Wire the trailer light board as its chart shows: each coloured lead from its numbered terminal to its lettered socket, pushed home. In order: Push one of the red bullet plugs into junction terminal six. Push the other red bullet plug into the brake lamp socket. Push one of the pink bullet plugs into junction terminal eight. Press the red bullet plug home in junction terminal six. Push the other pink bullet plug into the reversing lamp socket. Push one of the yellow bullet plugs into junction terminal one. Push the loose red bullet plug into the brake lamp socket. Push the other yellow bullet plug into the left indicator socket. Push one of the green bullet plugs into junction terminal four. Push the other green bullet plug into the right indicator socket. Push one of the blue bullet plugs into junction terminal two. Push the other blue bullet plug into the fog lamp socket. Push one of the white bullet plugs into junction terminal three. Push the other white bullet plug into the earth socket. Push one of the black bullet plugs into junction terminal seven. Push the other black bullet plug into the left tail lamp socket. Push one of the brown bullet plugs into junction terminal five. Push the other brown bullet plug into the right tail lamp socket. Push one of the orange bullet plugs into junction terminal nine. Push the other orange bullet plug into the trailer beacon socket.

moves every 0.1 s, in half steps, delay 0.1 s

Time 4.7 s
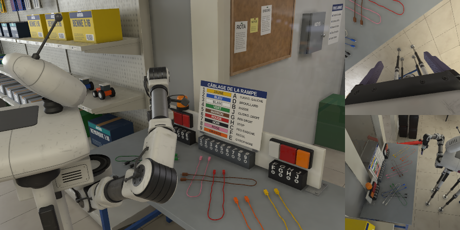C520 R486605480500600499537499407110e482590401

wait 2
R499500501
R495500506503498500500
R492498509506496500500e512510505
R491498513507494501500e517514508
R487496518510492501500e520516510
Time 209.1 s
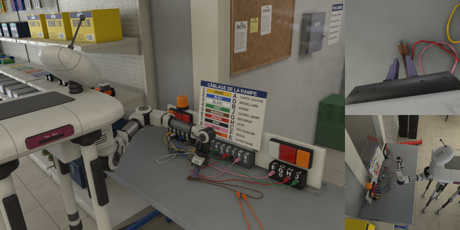C520 R517688556476596511541500591020e456623601

R498520501
R496516502
R493510504
R485508505
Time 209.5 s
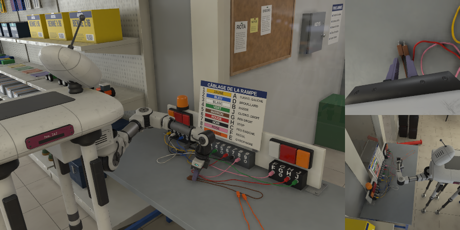C520 R516691556476597510540500591020e456625601

R479508508
R478508509
R479508511
R480510510
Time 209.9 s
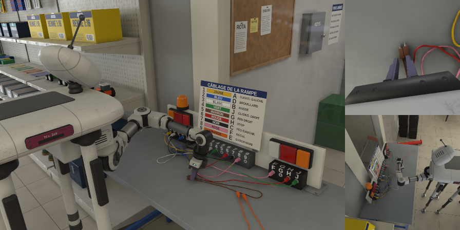C520 R514691557477597511541500591020e453625602

R484510508
R489512505499500503480
hold
hold
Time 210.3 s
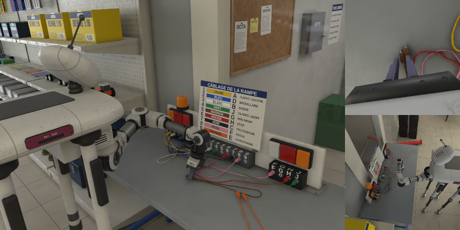C520 R511691558477597511541499591020e451625603

hold
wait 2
R497504499
R497498499e498496501
R495498489e500494500
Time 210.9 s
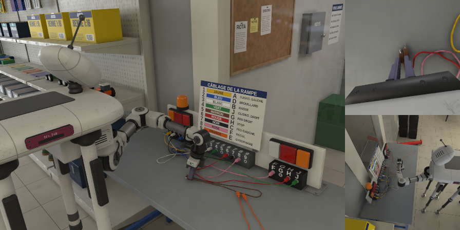C520 R511691558477597511541499591012e451624603

R490498480e502494499
R487500471e507496496
R487500471500500500510
R493500481500500500509
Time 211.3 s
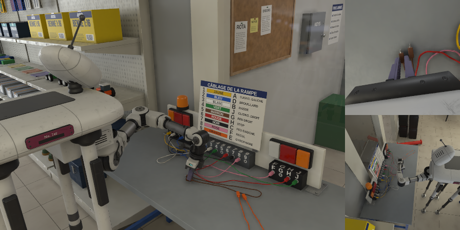C520 R510690555476597511541500591012e452624603

R496500493
hold
R500502500
R500508500
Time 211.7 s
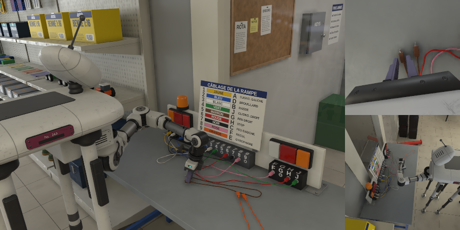C520 R508690552476597511541500591021e452624602

R500512500
R500514500
R500512500
R500508500
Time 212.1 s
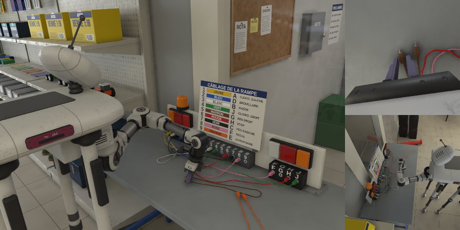C520 R509692552476597511541500591021e452625603

hold
R500502500500500500479
hold
hold
hold
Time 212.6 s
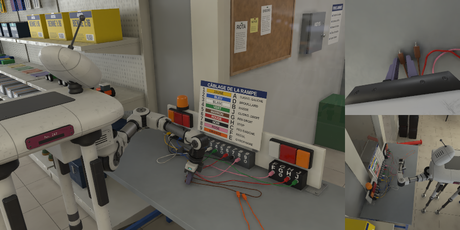C520 R509693552476597511541500591020e453625603

hold
hold
hold
hold
R500468500
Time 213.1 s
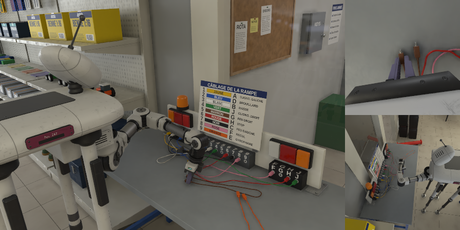C520 R509693552476597511541500591012e452625603

R500434500500498500500e494462496
R504410504500484500500e487452497
R509410509500468500500e488452495
R515434517500448500500e487468497
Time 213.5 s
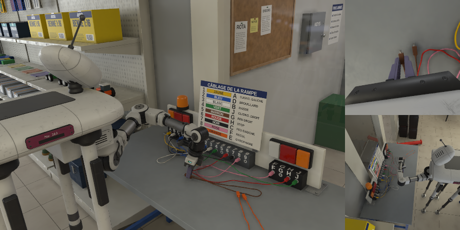C520 R509682552476597510537500593012e451619602

R518462522501430502500e488478499
R520478526501420502500e485484501
R523482527500416500500e481486503
R523482527500416500500e477484503
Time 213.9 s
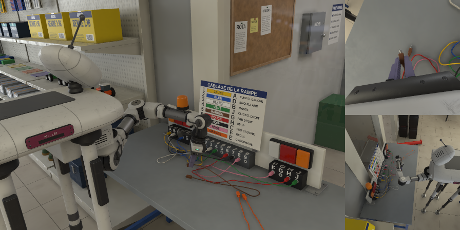C520 R512672556474596498493500600012e449614602

R523482527500414500500e477486503
R524482526500412500500e472484503
R525480528502410499500e471482504
R523482528500408500500e470478502
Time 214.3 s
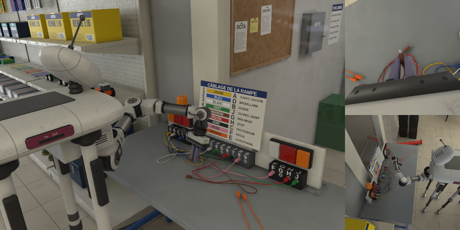C520 R518668563481596482431500573012e442610603

R523484528500408500500e467478501
R523486528500406500500e467498506
R525486528500406500500e468504507
R526488529500404500500
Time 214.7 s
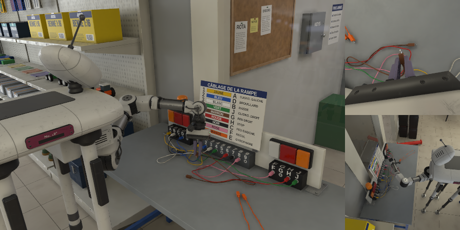C520 R522665568493596474403500524012e437608603

R526490529502404499500e471498504
R523492528502404499500e472496503
R525494528500406500500e478506505
R526496529500406500500e482494500
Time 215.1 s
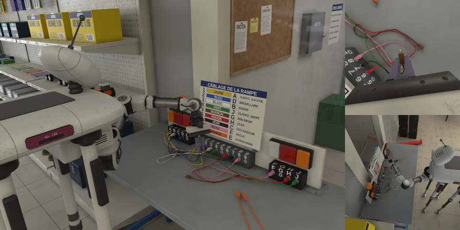C520 R527663573511596476409500458012e431607604

R525500528500406500500e489500501
R523498528502408499500e496498500
R523500527502410499500e503504501
R524500526502410499500e513500498
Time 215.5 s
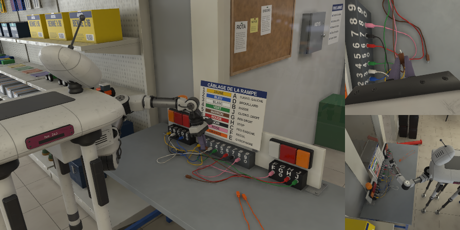C520 R533662580525596489461500408012e429607604

R524502526502412499500e520502499
R523502527502414499500e527496495
R523504527499416498500e532504497
R525510528499418498500
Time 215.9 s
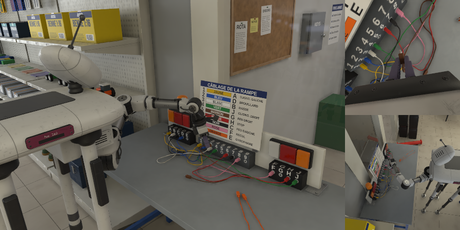C520 R537662585527596506521500402012e434608603

R528520528502424499500
R529542530503442501500
R529562530502464499500
R527572527500484500500e530530501
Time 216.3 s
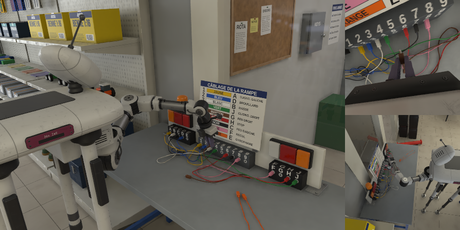C520 R543668591521596518563500423012e443610602

R524566521e523530502
R520556517e519528502
R516548514
R509530509
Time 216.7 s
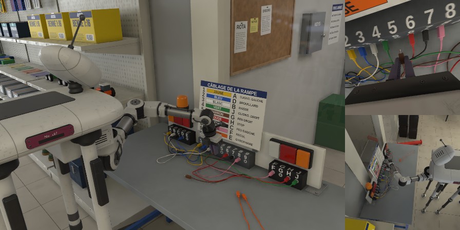C520 R547680595520596519566500425012e447614602

hold
R500500500
hold
hold
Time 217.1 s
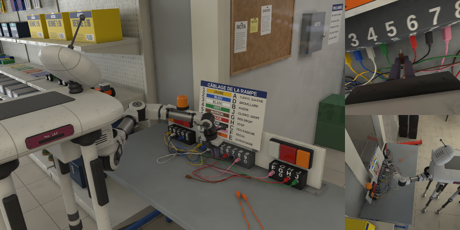C520 R548684597521596519566500425012e448617603

R510502511
R520502521502498499500
R520502521
R514502515
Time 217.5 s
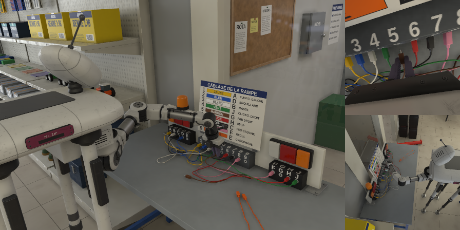C520 R551684599521596519567501426012e449617602

R511500508
R511500508
R509500509
R511498508
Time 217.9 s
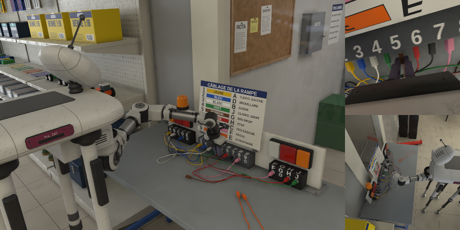C520 R553684601520596519567501426012e451619602

hold
hold
hold
R508498507
R511498508
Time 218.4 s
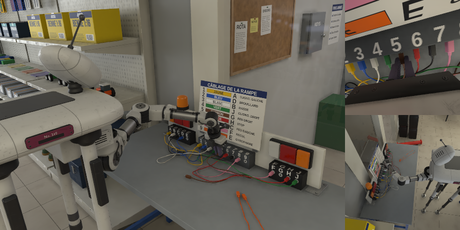C520 R553684602520596519567501426012e452619602

R514498511
R515498512
hold
hold
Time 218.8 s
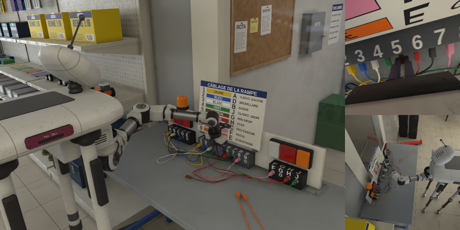C520 R555684603519596519567501426012e453620601

R504500503e496492500
R499500498
hold
hold
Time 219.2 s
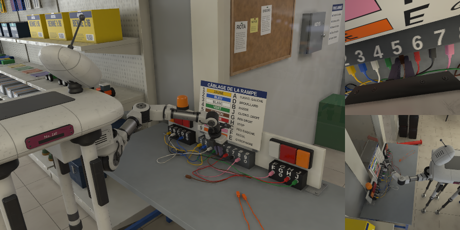C520 R555684603520596519567501426012e453619601

R499500498
hold
R499500498499500498512
hold
hold
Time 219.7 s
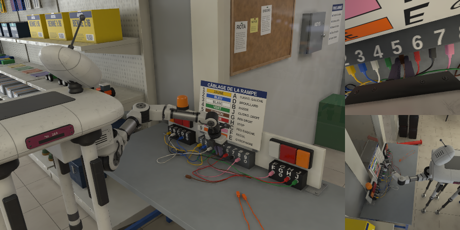C520 R555684603521596520567500426012e452619602

hold
hold
hold
R493484495
R483454484
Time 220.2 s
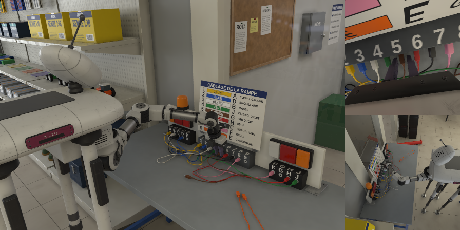C520 R554684602522596519567500426024e452619602

R472424476e474452497
R468408472e470444495
R464414469500514500500e463454498
R465432466500538500500e454474506
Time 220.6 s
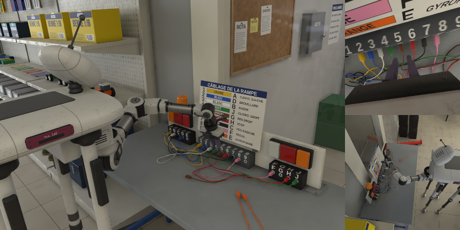C520 R549669597522596519567500425024e447611601

R469458469500562500500e450496512
R474480471500576500500e453520517
R477496473499584498500e458536519
R478502475499588498500e463544519
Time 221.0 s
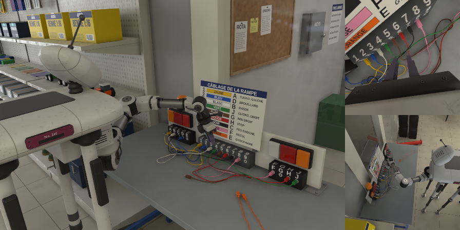C520 R542661591529595509528500404024e438609603

R478502475498590496500e472546516
R477500473498592496500e482548514
R477502473498594496503e492548511
R476502474497594499500e502548508
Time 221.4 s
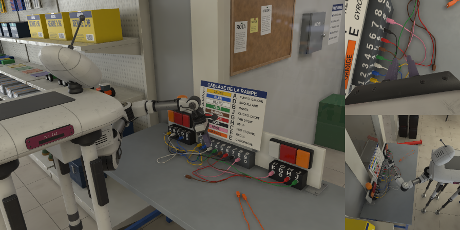C520 R538661585530595489465500406024e432618607

R476502474497596499500e513542504
R477504472497598499500e525536501
R477506472496598497500e530530498
R476508470496600500500e542528494
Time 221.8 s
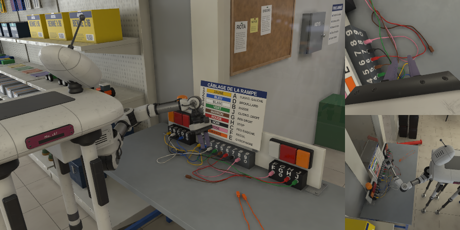C520 R532662579515594469410500456027e436628608

R474508471496602500500e547524492
R474510471496602500500e548502489
R475512472496602500500e545470486
R475512472496602502500e538444483
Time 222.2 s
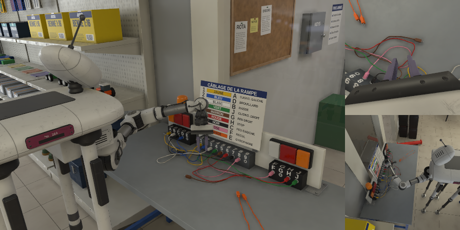C520 R528664574494593464401500517027e442631606

R473512473496602502500e537420477
R472514472496602502500e539418471
R474512471497604504500e540446473
R474514471497604504500e538460474
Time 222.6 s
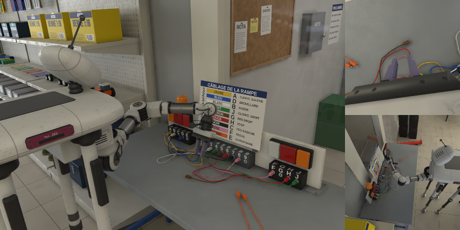C520 R522667568470592476437500578027e450617602

R475516472497602504500e536474477
R473516473497602504500e528486484
R476514474499592503500e523498488
R483512480499574503500e516500492
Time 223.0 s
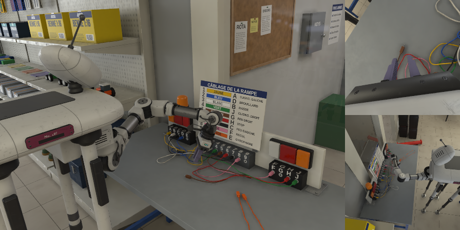C520 R517670563459591502505500600027e457611598

R489508488499550503500
R495502494501524502500
hold
hold
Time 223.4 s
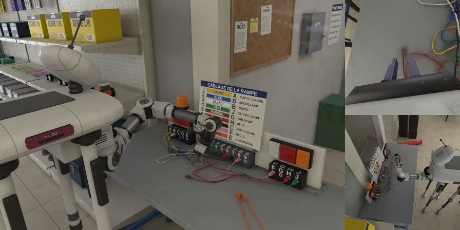C520 R515671560460590515535500594027e460611596

hold
hold
R488532504500504500496
R479564506500510500500e488530515
R472580507498512501500e484534517
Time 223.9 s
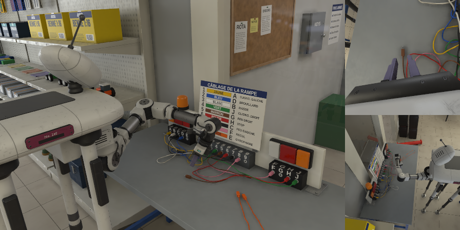C520 R514675560460590516536500593027e460612597

R474572506498512501500e485528514
R482552505e491522509
R492534502e496518506
R498522501
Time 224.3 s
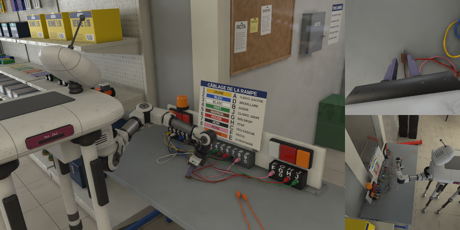C520 R509689562461590518542500591025e457619600

R500520500
R500520500
R498518501
R498510501
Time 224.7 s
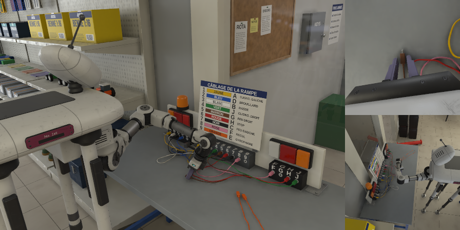C520 R509692562461590518542500591023e457621600

hold
hold
R498504501500500500477
hold
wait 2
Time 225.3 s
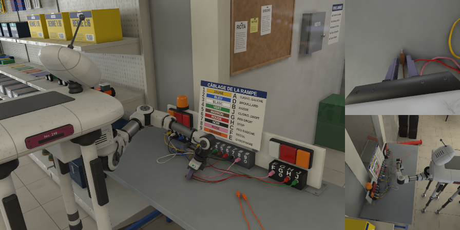C520 R509693562462591518542500591021e457622600

hold
hold
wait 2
R500470500
R500434500e491460496
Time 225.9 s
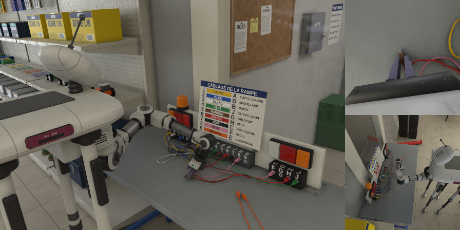C520 R509691562461590518542500591012e457621600

R504404500500494500500e489444492
R509400495500486500500e496450488
R529422490500460500500e512466485
R547450483501436502500e530482480
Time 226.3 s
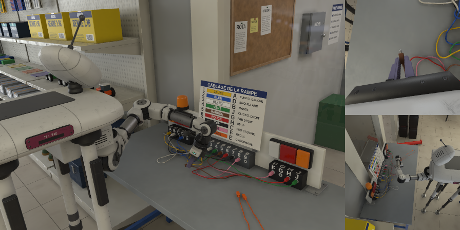C520 R510674561461591515536500593012e456613599

R561472478501420502500e537492479
R562484476500416500500e532500484
R562488476502414499500e525502487
R564488476502412499500e521502489
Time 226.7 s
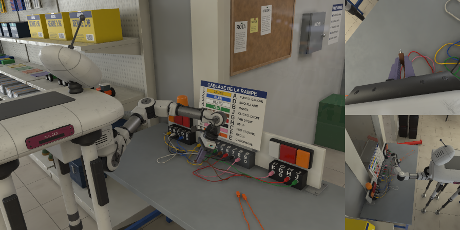C520 R524668556459590489473500596012e463611595

R566488475500410500500e513498491
R568486475500408500500e506496495
R567486473502406499500e498488496
R569488472501406497500e493498504
